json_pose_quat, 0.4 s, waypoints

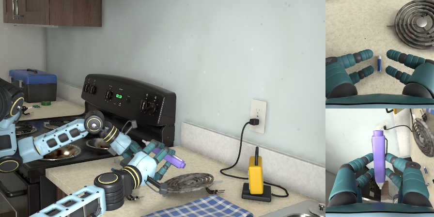R 538 237 178, 44 88 17, -23 29 -93, 16, tips 19 -16 130, 19 16 131, -19 17 131, -19 -16 131. L 422 532 56, 72 26 -64, 35 -94 0, 21, tips 19 19 109, 19 -19 109, -19 -19 109, -19 19 109. Camera 688 -821 514, -15 97 -19, 99 16 4
{"right": {"position": [0.538, 0.237, 0.178], "rotation": [0.762, -0.595, 0.253, -0.044], "gripper": 0.016, "thumb": [0.019, -0.016, 0.130], "index": [0.019, 0.016, 0.131], "middle": [-0.019, 0.017, 0.131], "ring": [-0.019, -0.016, 0.131]}, "left": {"position": [0.422, 0.532, 0.056], "rotation": [0.073, -0.893, -0.161, -0.415], "gripper": 0.021, "thumb": [0.019, 0.019, 0.109], "index": [0.019, -0.019, 0.109], "middle": [-0.019, -0.019, 0.109], "ring": [-0.019, 0.019, 0.109]}}

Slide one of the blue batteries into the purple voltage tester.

{"right": {"gripper": 0.001, "thumb": [0.019, 0.011, 0.115], "index": [0.019, -0.026, 0.101], "middle": [-0.019, -0.025, 0.101], "ring": [-0.019, 0.025, 0.102]}, "left": {"position": [0.432, 0.536, 0.011], "rotation": [0.079, -0.890, -0.167, -0.418], "middle": [-0.019, -0.019, 0.108]}}
